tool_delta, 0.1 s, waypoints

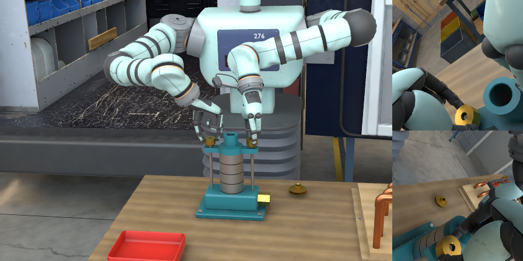R 13 478 1350, 0 100 0, 98 0 18, 13, tips 13 22 104, 13 57 106, 5 38 53. L 116 478 1330, 0 100 0, -17 0 98, 13, tips 14 -21 104, 13 -57 105, 5 -38 52. Base. Camera 673, -1 32 95, 100 4 0

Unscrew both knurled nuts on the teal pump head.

R498500500500500550501t500499500i500500500m500500500 L500500500500500550501t499501500i500499500m500500501 B500500500
